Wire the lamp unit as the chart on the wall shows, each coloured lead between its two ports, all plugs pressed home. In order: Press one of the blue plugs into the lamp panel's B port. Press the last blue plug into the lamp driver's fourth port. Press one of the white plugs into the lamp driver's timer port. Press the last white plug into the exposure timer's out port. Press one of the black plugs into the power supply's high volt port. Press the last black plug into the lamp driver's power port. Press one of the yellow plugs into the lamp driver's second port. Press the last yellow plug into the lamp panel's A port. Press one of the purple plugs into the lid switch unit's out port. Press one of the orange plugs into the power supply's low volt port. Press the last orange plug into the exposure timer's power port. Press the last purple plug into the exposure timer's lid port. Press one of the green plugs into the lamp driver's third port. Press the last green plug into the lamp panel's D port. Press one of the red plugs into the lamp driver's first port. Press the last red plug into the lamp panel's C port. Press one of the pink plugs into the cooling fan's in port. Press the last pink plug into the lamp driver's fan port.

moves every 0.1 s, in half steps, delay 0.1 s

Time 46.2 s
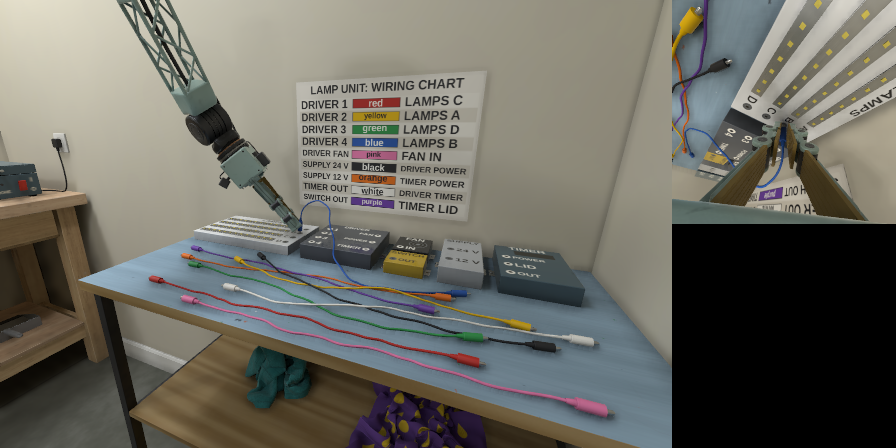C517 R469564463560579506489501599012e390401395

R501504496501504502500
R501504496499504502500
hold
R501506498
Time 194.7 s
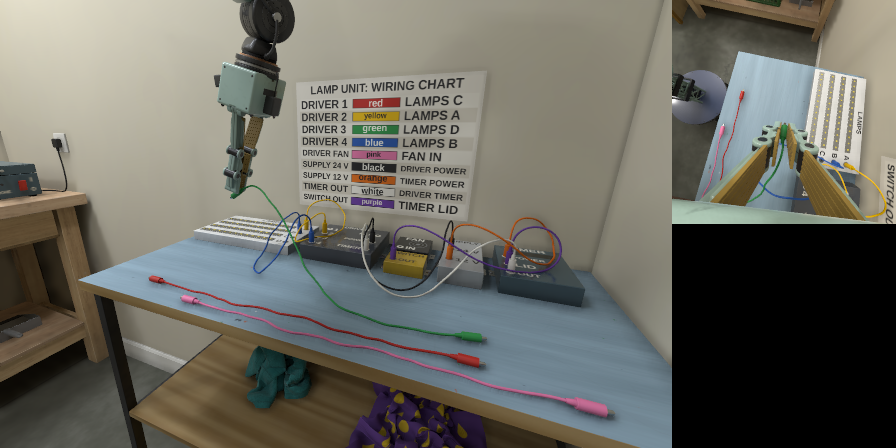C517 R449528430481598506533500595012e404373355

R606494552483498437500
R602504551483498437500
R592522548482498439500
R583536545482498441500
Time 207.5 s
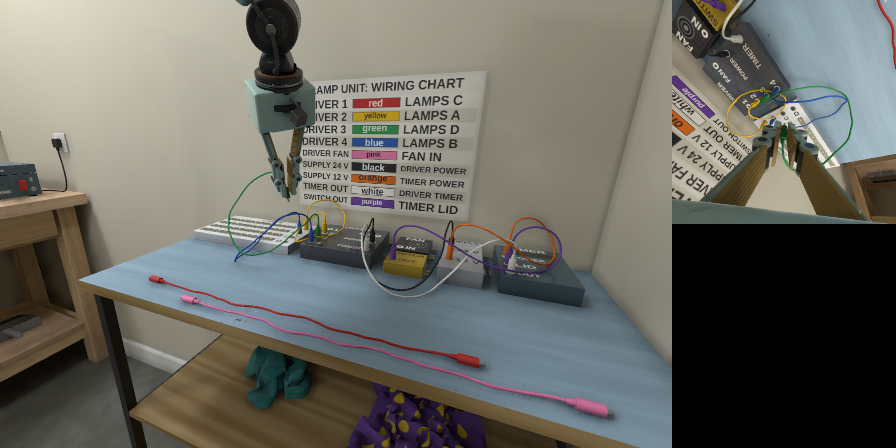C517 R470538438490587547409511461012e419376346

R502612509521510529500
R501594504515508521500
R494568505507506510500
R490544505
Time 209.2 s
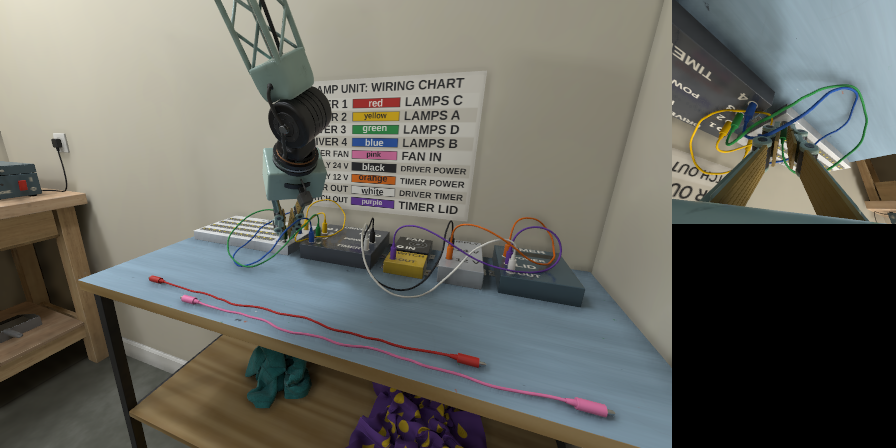C517 R468563440480580557406500467012e436395353

R500516500
R500518500
R500520500
R500522500
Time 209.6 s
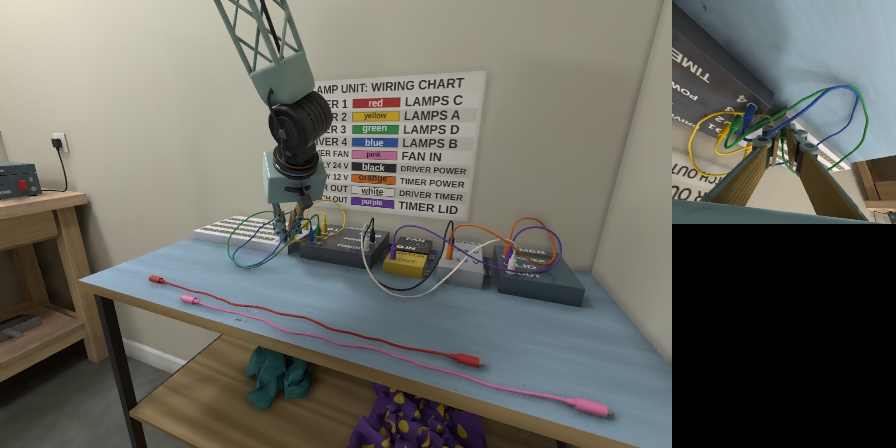C517 R468564440480579558406500467012e437396353

R499522502
R500522500
R500524500496500499500
R500522500
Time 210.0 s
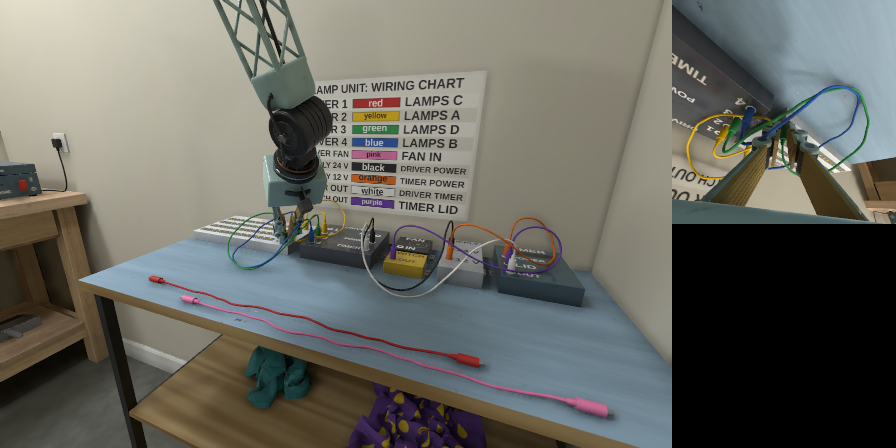C517 R468566440480579558406500467013e438398354

R500502500500500500500
R500502500498500499500
hold
hold
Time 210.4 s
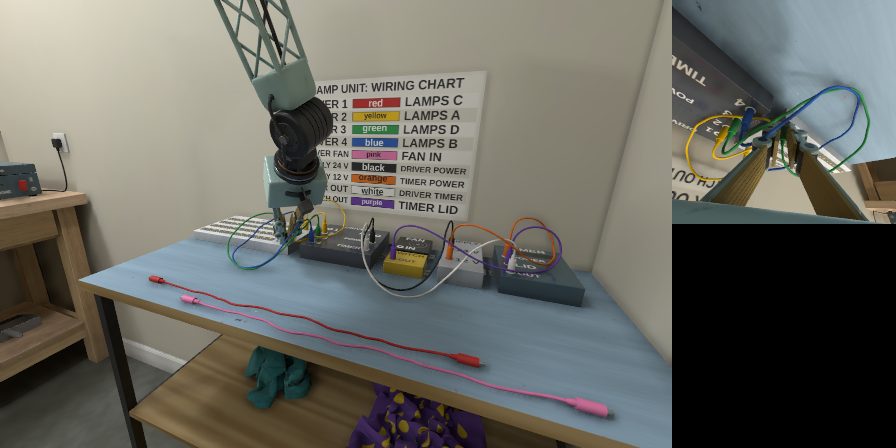C517 R468566440479580557406499466012e438398354

hold
hold
hold
R500500500
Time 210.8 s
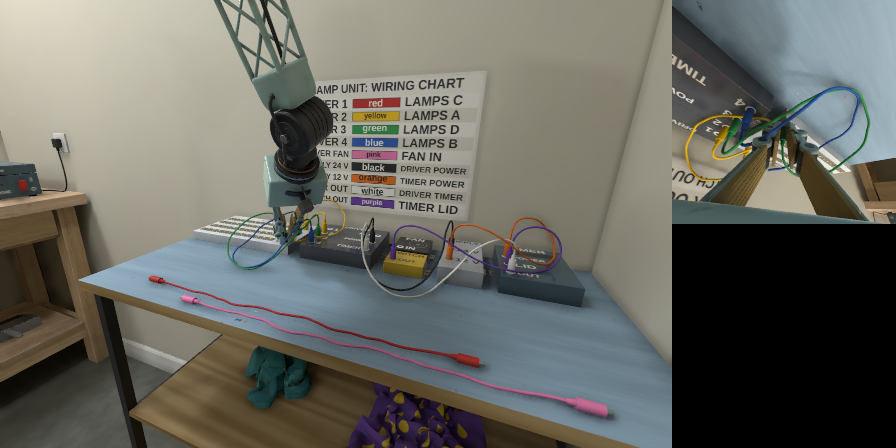C517 R468566440479579557406500466012e438398354

hold
R500500500500500500500
hold
R500500500500500500500
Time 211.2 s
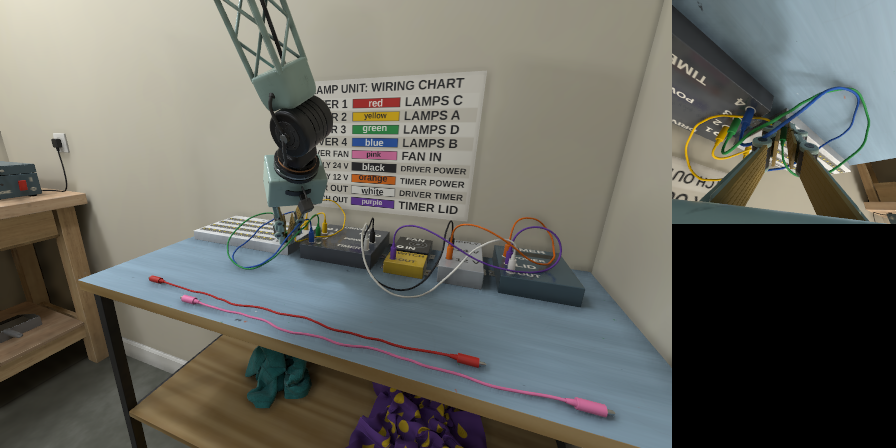C517 R468566440480579558406500467012e438397354

hold
hold
hold
R500500500500500500511
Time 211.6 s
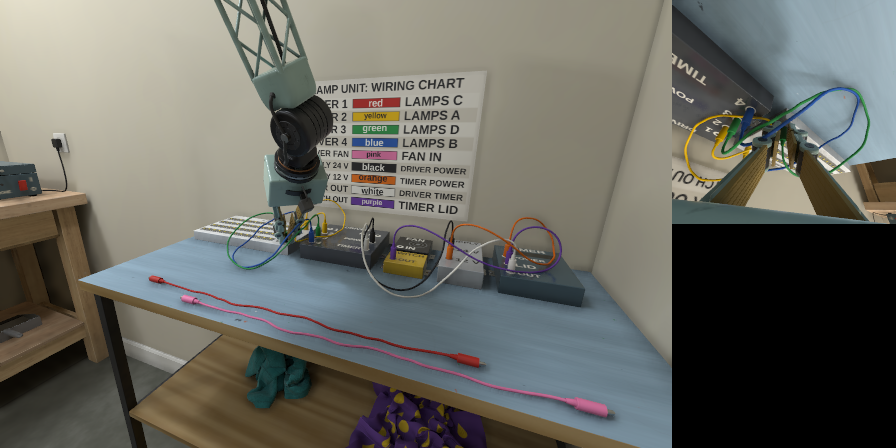C517 R468566440480579558406500467012e438397354

hold
hold
hold
hold
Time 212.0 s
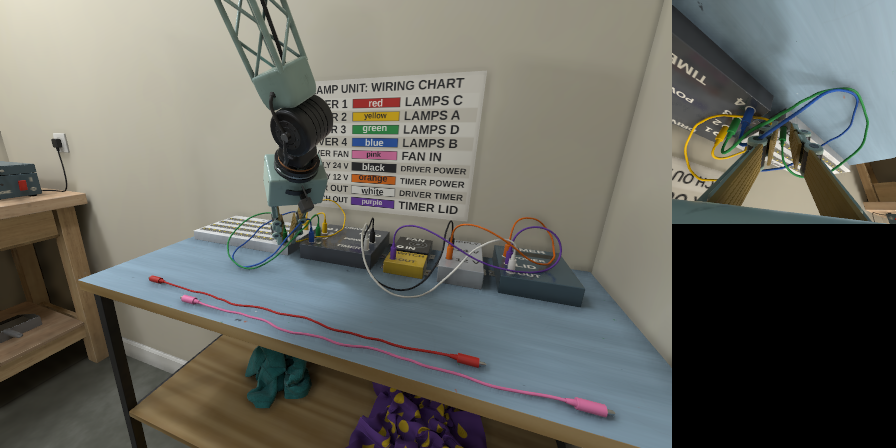C517 R468566440479580557406500466024e438397354

R504490493
R508476481500502500500
R511450468499504502500
R512432460498504506500
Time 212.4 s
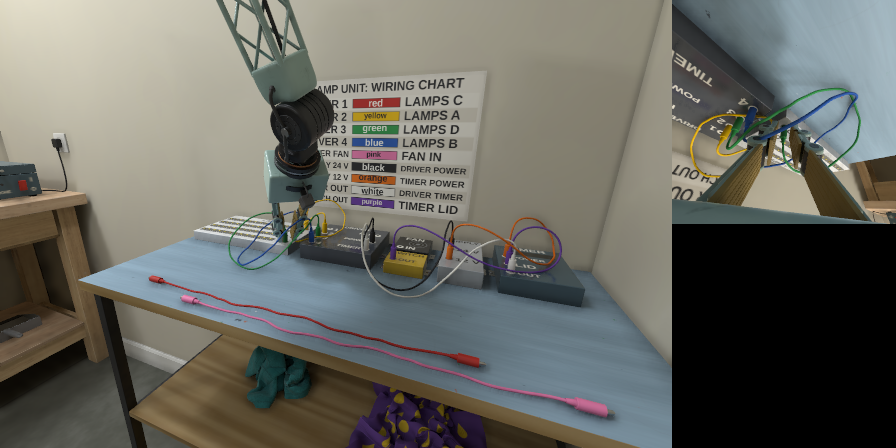C517 R470561436480580557405499468024e437393350

R507410462494510513500
R498396470489520522500
R490398478485528531500
R483412480482532539500
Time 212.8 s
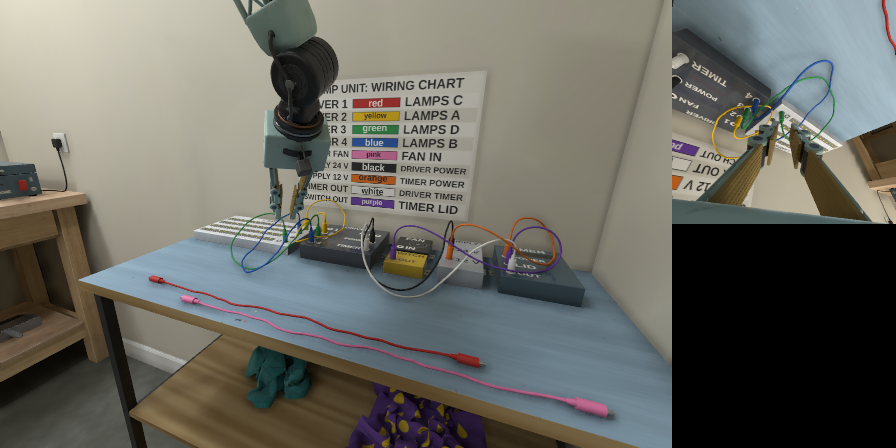C517 R470540429477580556403485482024e429380340

R475432480479534544500
R465452471475540549500
R460470465472544552500
R453486461470546554500
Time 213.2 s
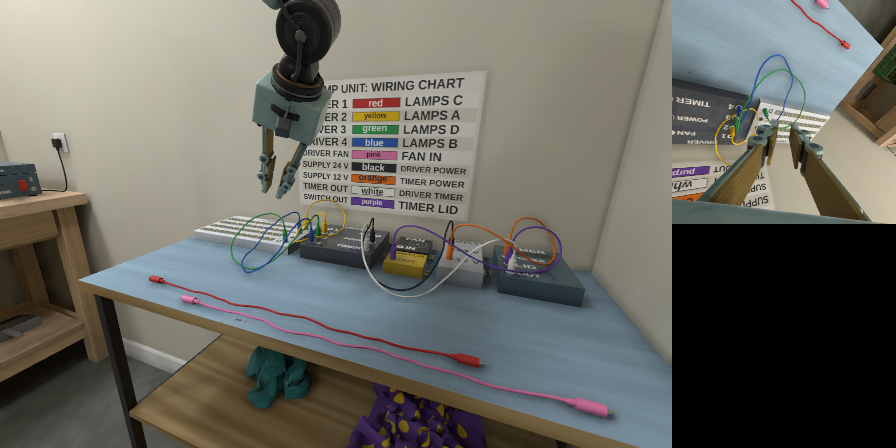C517 R463530424467580551412454515024e425375336

R448496458465548554500
R443504452461550555500
R442512450458552557500
R437516446455552556500
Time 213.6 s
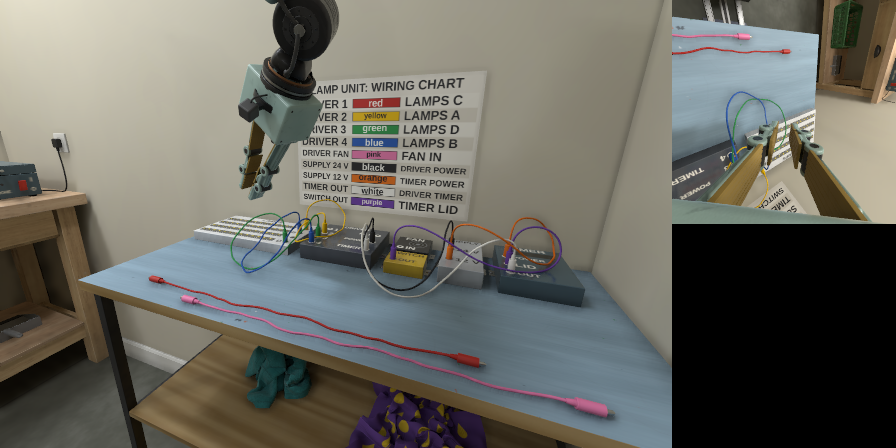C517 R452530414455577545448437557024e426374334

R435522446451550554500
R433530443448550556500
R432550441444552557500
R430570440441550554500
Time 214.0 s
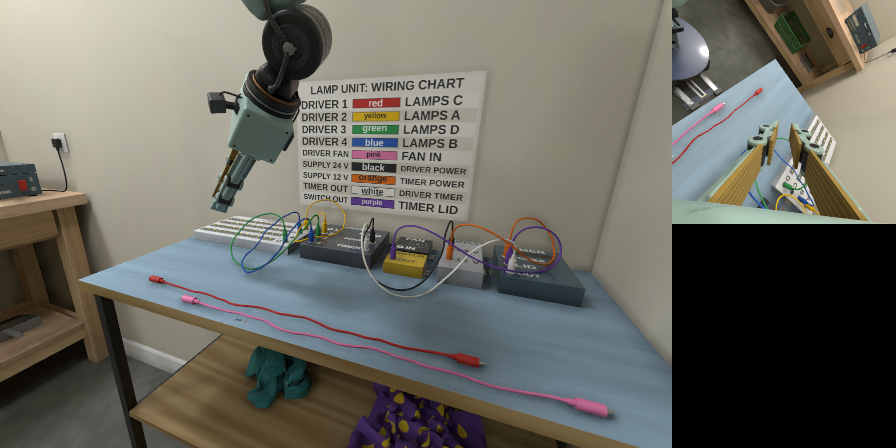C517 R438536402443572538500453588024e430378334

R436590448445544546500
R446600455453536538500
R460598465462526529500
R472586475471518521500
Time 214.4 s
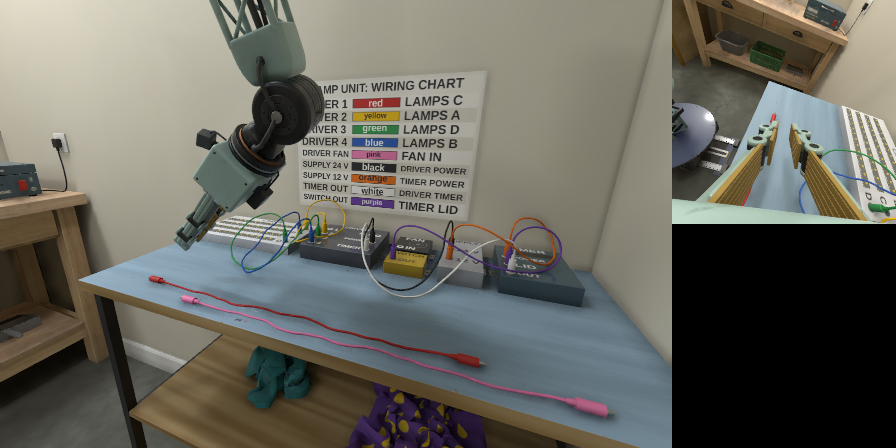C517 R427556393432566533534489593024e443392340

R482564484480510513500
R489544488488506507500
R493522494
hold
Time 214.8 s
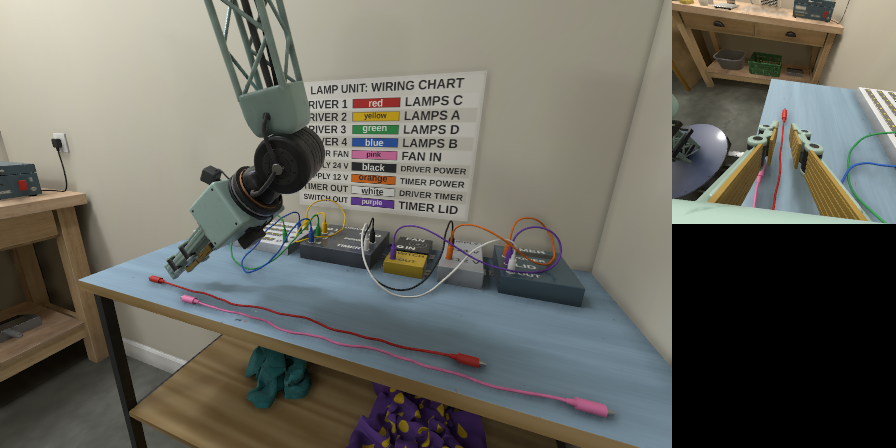C517 R424566390429564530540501592024e449401343

R500500500499500498500
hold
R498500501
R488502505
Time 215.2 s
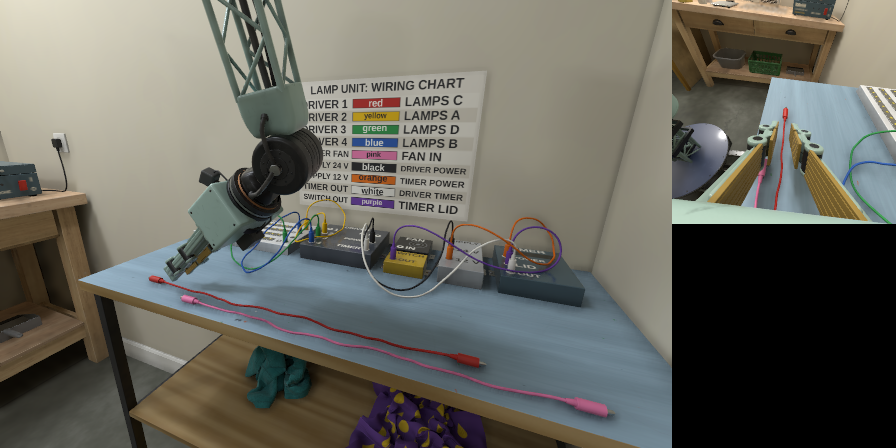C517 R424566390430565530540501592024e448400343

R476504512
R457506519
R445510526500498500500
R443516525
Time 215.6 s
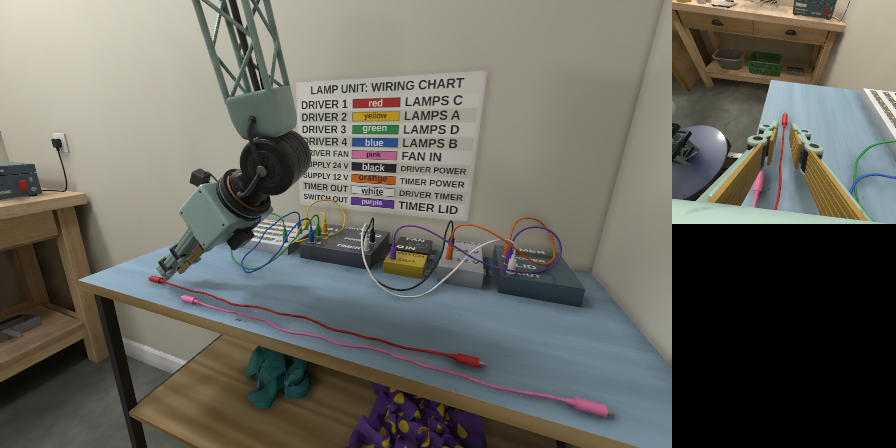C517 R416567394430565530540501592024e445400348

R450522523
R464524515
R479522508
R491512504
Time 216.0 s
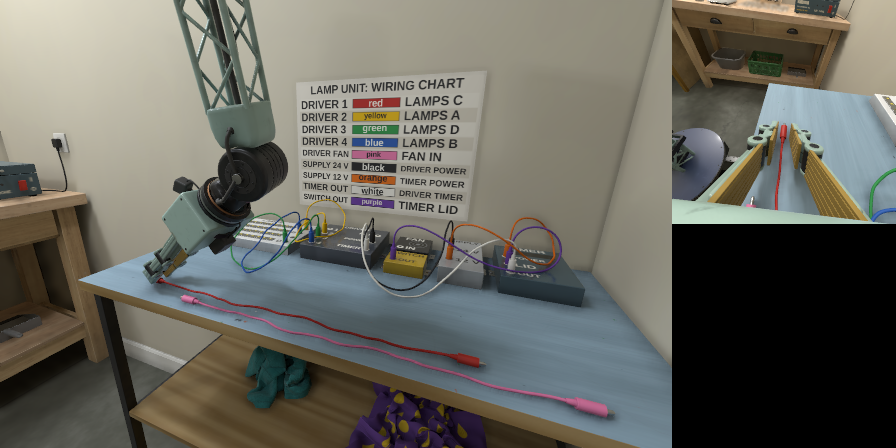C517 R408572397430565529539501592024e443403354

R498504501
hold
R501500498500500500477
hold
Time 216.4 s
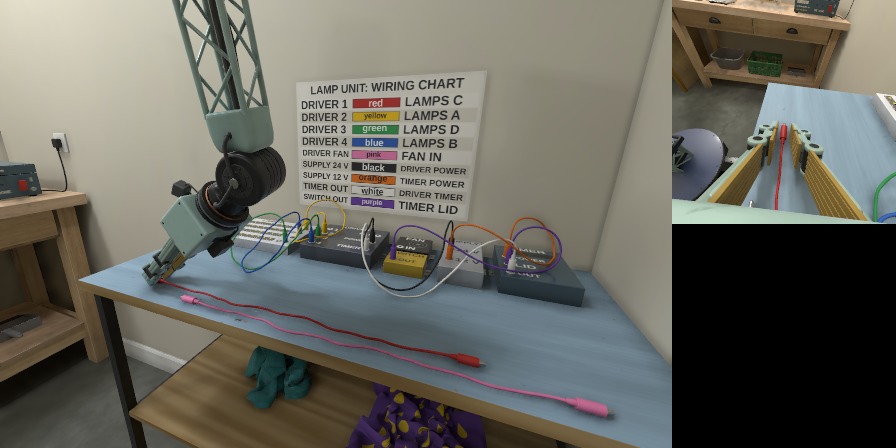C517 R408572397430565529539501592023e443403354

hold
hold
hold
hold
R501480502
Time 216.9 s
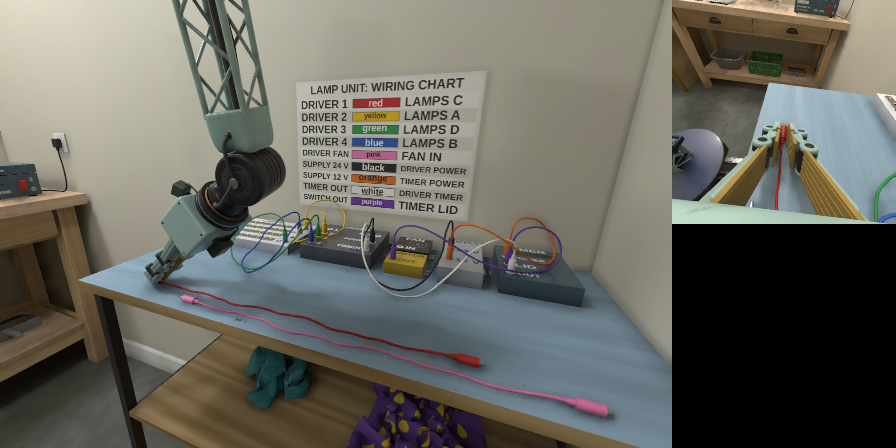C517 R408572397430565529539501592012e443403354

R503456503501500496500
R508428509499498489500
R514410515497498482500
R521400521494496477500
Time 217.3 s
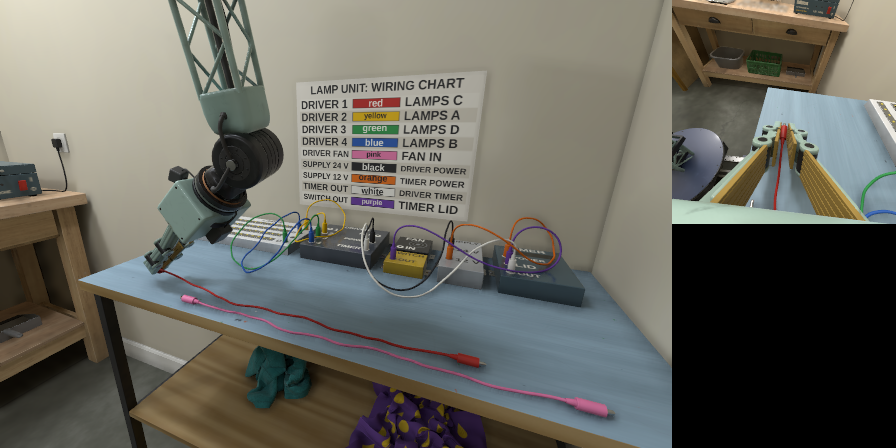C517 R409562399433568529539499592012e433389350

R525398522495496474500
R535400531494496469500
R552404544494494465500
R572416561491494458500
